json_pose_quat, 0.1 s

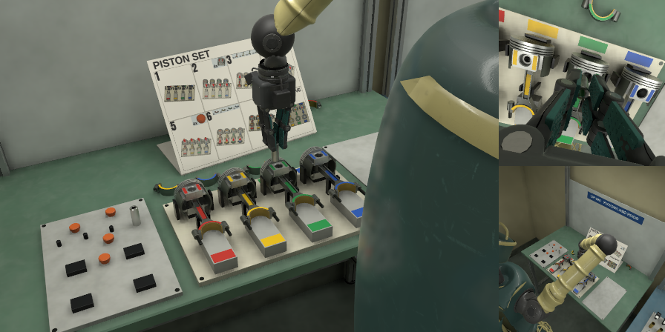R 682 -165 141, 0 1 -100, -20 -98 -1, 13. Base. Camera -108 410 675, 72 -46 -52, -56 -82 -5
{"arm": {"position": [0.682, -0.165, 0.141], "rotation": [0.003, -0.995, 0.103, -0.002], "gripper": 0.013}, "base": [0.000, 0.000, 0.000]}

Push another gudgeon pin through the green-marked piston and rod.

{"arm": {"position": [0.681, -0.174, 0.132], "rotation": [0.001, -0.995, 0.103, -0.003], "gripper": 0.000}}
